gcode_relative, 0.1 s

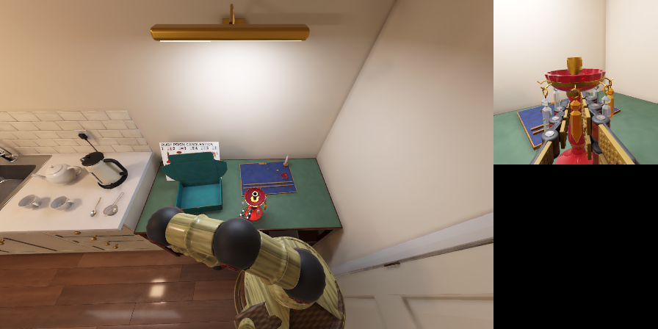R 390 19 187, 61 -79 1, -79 -61 0, 15. Base. Camera 46 168 1080, 58 -24 -78, -38 -93 0

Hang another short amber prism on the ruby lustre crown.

G91 G1 X0.3 Y-0.7 Z0.0 A0.0 B0.0 C0.0 S0.0
